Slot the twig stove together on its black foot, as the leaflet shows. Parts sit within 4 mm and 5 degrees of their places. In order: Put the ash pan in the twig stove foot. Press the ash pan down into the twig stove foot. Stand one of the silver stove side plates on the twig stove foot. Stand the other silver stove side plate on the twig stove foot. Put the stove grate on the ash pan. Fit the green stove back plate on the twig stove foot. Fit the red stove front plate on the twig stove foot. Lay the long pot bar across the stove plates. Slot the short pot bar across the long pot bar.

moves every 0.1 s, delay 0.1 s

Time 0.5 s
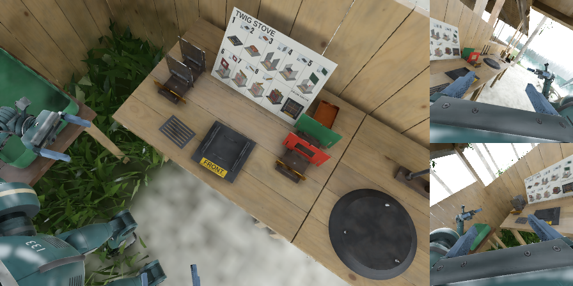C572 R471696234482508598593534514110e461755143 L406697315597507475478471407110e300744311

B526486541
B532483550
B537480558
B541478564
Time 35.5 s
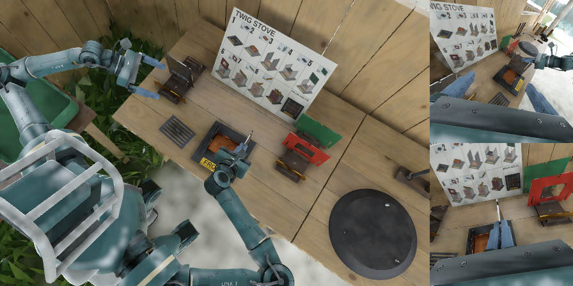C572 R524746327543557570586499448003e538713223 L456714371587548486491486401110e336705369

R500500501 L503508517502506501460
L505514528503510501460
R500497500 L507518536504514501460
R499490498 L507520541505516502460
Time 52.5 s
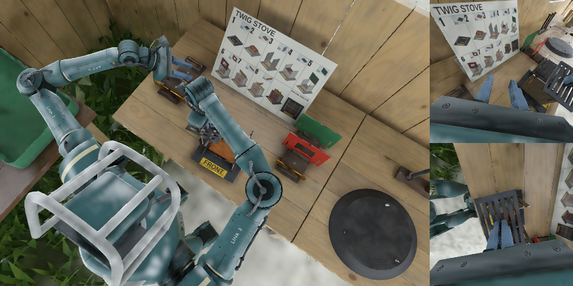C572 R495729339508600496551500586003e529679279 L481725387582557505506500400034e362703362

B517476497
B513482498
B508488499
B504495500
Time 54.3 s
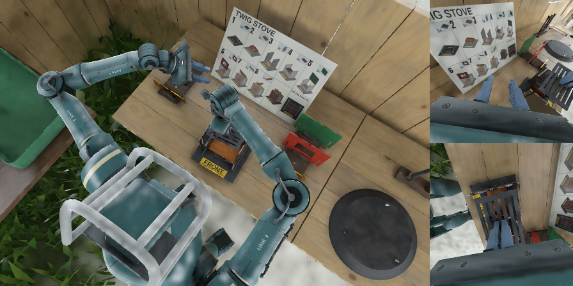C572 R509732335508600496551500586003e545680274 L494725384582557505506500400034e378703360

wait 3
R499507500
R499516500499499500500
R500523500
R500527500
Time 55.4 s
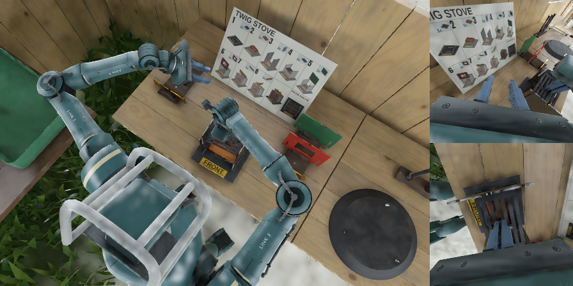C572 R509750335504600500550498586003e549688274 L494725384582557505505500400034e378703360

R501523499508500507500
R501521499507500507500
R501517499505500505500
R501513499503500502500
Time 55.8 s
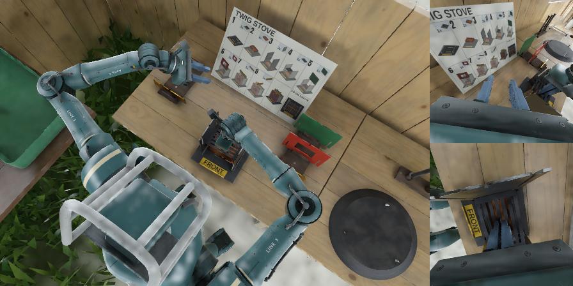C572 R509760335493599511551495586003e556696269 L494725383582557505505500400034e378703360

R500509499
R500506499
R499503498
R497501496
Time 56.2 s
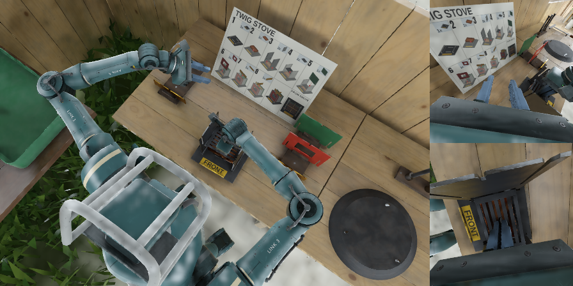C572 R509764334492599512551493586004e558699268 L494725384582557505506500400034e378703360

R498501496498500501500
R500502498497499502500
R500503500496499502500
R500503501496500502500
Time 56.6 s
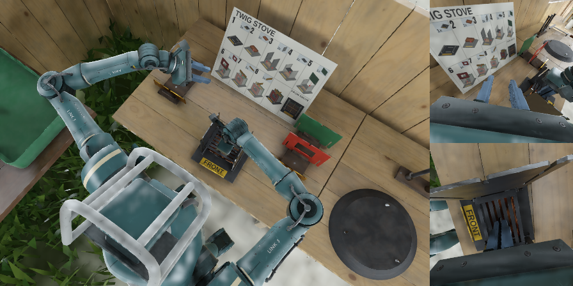C572 R509765333489599510551497586004e558700267 L494725384582557505506500400034e378703360

R500502501
hold
hold
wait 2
R500501500500500500531 L510501496500502500500
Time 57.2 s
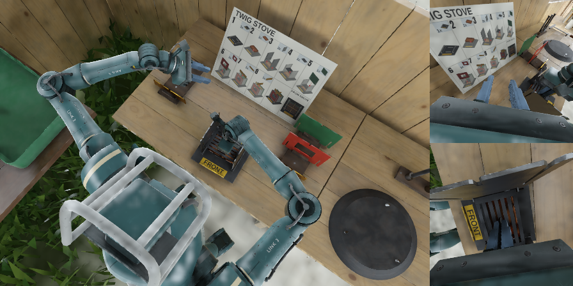C572 R509765334488599507551500586003e558701268 L494725383582557505505500400034e378703360

R501500500 L523503492500504500500
R501499500 L537506488500507500500
R501497500 L546507484500509500500
R500490500 L550507482500510500500
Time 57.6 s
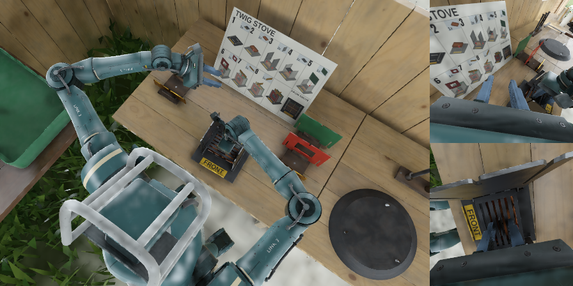C572 R509765334488599507551501586032e558701268 L506727380582557498497500400034e386700365

R500480500 L551506481500510500500
R500467500 L551506481500510500500e553490516
R501457499 L551506482500510499500e554493512
R504453497 L551506482500510499500e555498508
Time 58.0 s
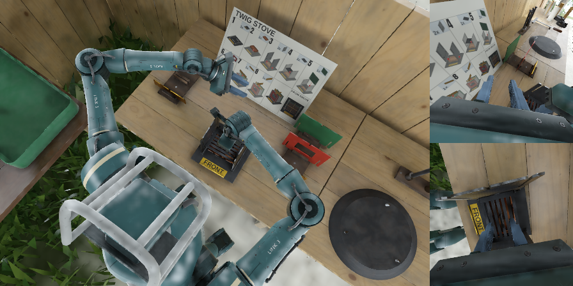C572 R509753334488599507551500586034e558696268 L529730372581557485482500402034e407695374

R510456494501501501500 L551507482500510500500e555502504
R521466487503503503500 L551506482500510500500
R532478479505505505500 L551506481500510500500
R538488475506506505500 L552507481500509499500
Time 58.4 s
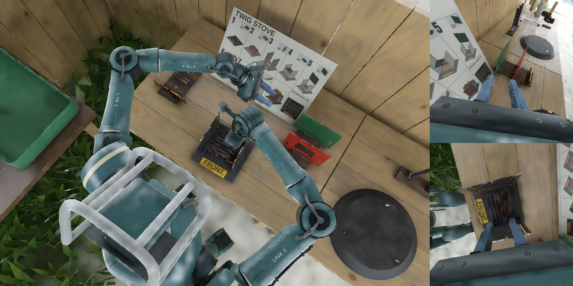C572 R516737329485598511554499584034e561688262 L552733365577557473467500406034e432695376

R540493475506505505500 L552507482500509499500
R540495475505505505500 L550507483500510500500
R540496475505506506500 L549507483500510500500
R539496475506505506500 L544506485500508500500
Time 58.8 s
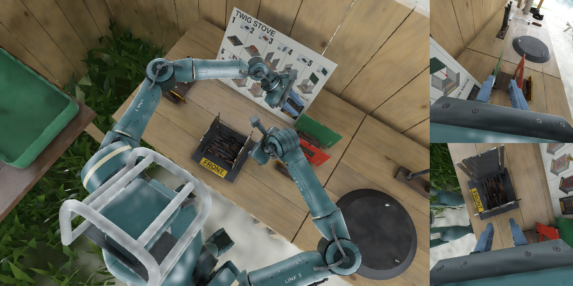C572 R534733318479595521561496579034e574691241 L575737357572557461453500412034e458702370

R540495474506505505500e511508452 L538505487500507499500
R539495475505506505500e507506454 L527503491500505499500
R538495476505505505500 L517503495500503500500
R533496479505504504500 L508501499
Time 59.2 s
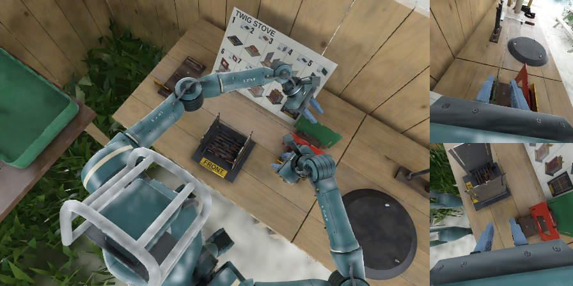C572 R551731307473591531568495573034e579695220 L590739352568557454444500417034e479706356

R528497483504504503500 L503500500
R520498488503503502500
R512499492502502501500
R506499496
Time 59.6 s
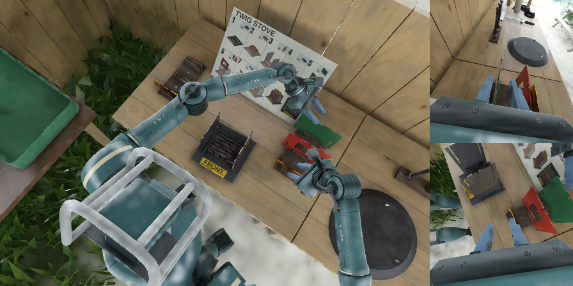C572 R562730301470588538572494569034e580698207 L591739352568557454444500417034e483706353

hold
hold
hold
hold
L502509499
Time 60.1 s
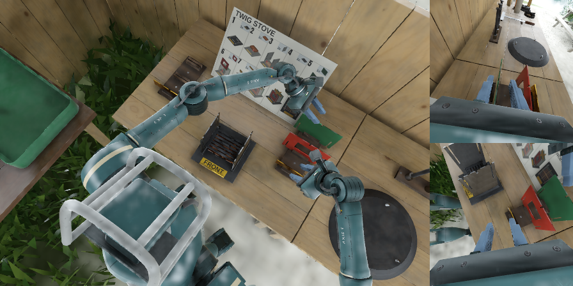C572 R563730300471587539572494569034e580698206 L591739352568557454444500417034e483706353

L504519498
L505524497
L505524497501499500500
L504520496
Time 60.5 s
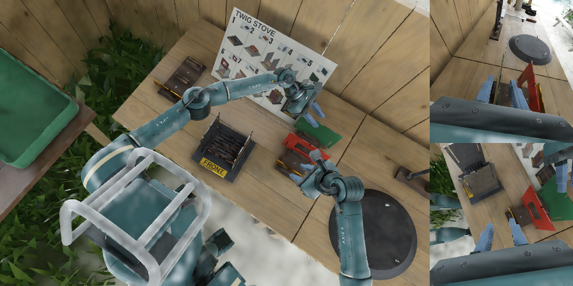C572 R563730300471588538572494569034e580698206 L593747351568557454444500417034e485709350

L503514498500500500500
L502507499
hold
L500500500
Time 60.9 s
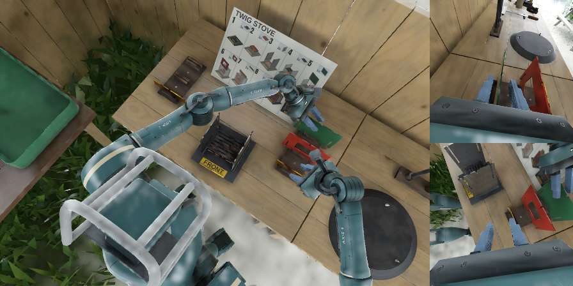C572 R563730300471588539572494569034e580698206 L594752350568557455444501417034e487712347

L500500500500500500466
hold
hold
hold
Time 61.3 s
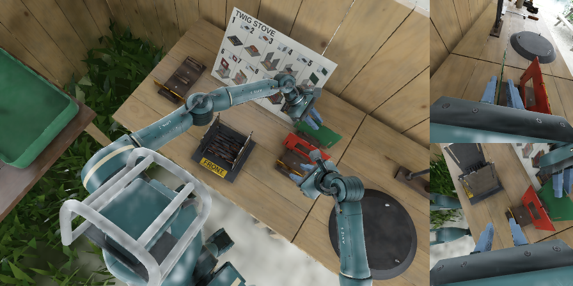C572 R563730300471588539572494569034e580698206 L594752350568557455444501417017e487712347

hold
hold
hold
hold
R507499502502498503500 L501488500
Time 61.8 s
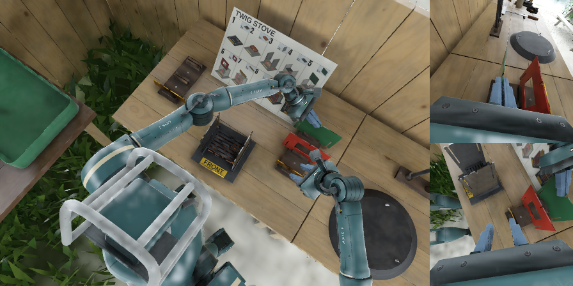C572 R563730300471588539572494569034e580698206 L594752350568557454444500417003e487712347

R514498503504496506500 L500475500
R520498504507495510500 L494460500
R525498506508494512500 L484453500
R528498506509493513500 L473452501500499499500
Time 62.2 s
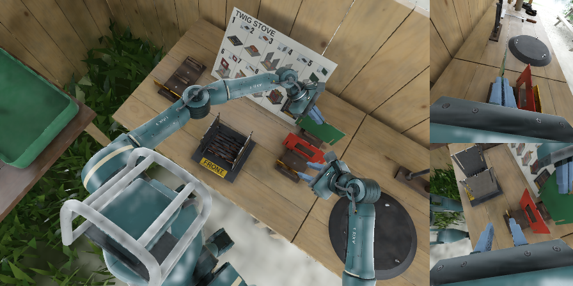C572 R570729302458580543568497573034e580701206 L592740350568558455444501417003e485708351

R528497506509493513500 L465457500e457475536
R526497506508494512500 L460461499e457475530
R523498505507495511500 L459463498499500499500e458476524
R517499503506496508500 L456467499499499500500e456482521
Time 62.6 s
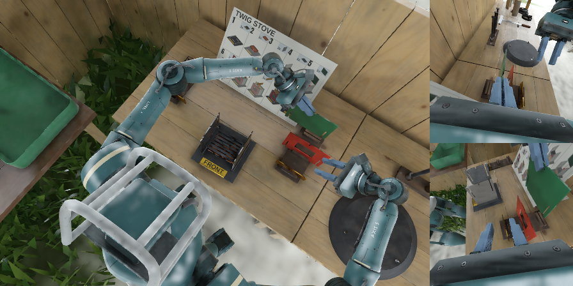C572 R582728305439564546561500579034e580706213 L576722349569557456445501416003e467696365

R511499502504498505500 L454469499e454483517
R505499501502499502500 L451475499500499499500
L448483499
L447489500
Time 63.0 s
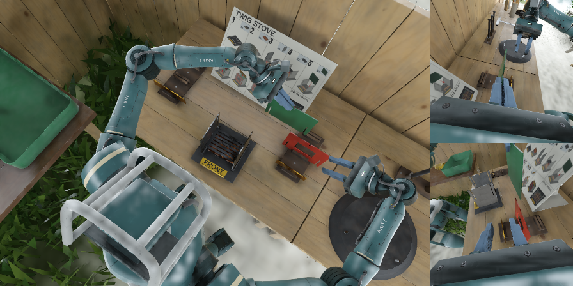C572 R587727306433557547558500581034e580708220 L556711348570557457447500415003e446688373

L446495500500499500500
L446498500
L446499500500499499500
L452499500499499499500
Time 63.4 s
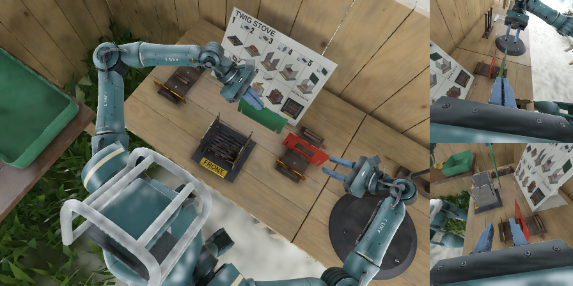C572 R586727306433558547558500581034e580708220 L532709347570557458448500415003e423689375

L459499500
L470498500500500500500
L481498500
L491499500
